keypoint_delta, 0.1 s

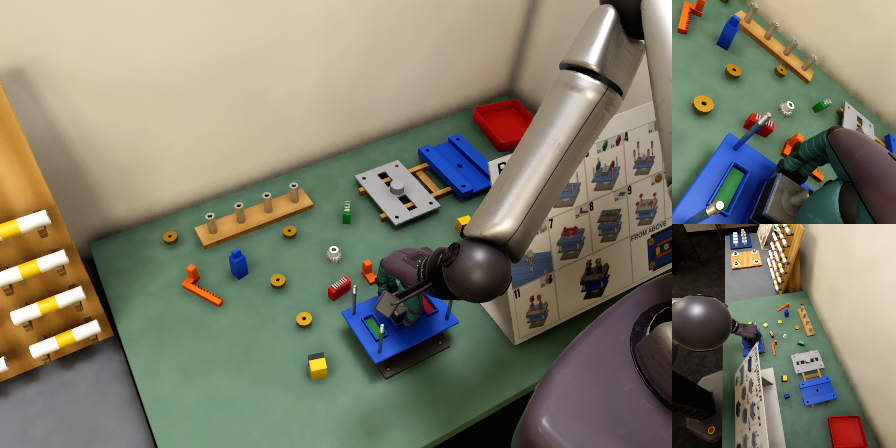R 95 735 515, 0 100 0, -47 0 88, 30, tips 15 20 124, 24 65 125, 7 65 124, -10 43 56, -22 42 51. Camera 807, 0 73 68, 100 0 0

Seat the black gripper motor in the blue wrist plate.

R500499500493499512507500486t503530491i498486496m499489497r500500500l500500500
